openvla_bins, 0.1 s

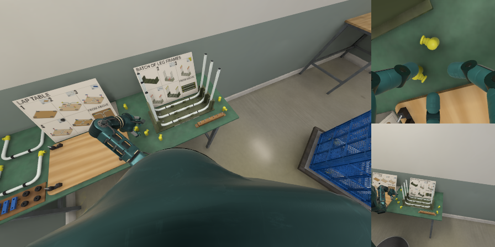R -294 34 738, 9 32 94, -47 85 -24, 42, tips 0 -29 153, 25 15 152, -25 15 152. Base. Camera 781, 0 -49 -87

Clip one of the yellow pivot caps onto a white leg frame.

116 122 136 119 122 122 73 128 128 128 128 128 128 128 128 128 128 128 128
